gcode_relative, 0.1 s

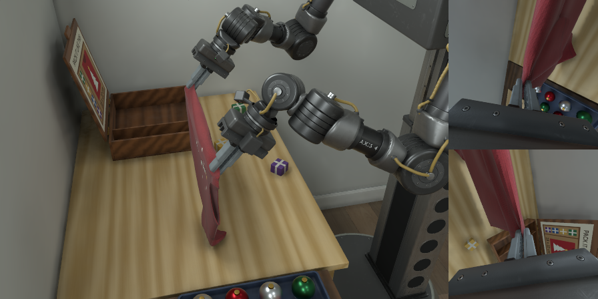R 579 -174 1053, 66 -1 -75, 75 0 66, 4. L 579 207 1053, 65 1 -76, -76 0 -65, 6. Base. Camera 696 912 1610, -15 -80 -58, -98 20 -2

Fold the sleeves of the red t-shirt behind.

T1 G91 G1 X6.4 Y0.1 Z-5.9 A0.0 B0.0 C0.0 S1.1
T2 G91 G1 X6.1 Y-0.2 Z-5.6 A0.0 B0.0 C0.0 S7.3
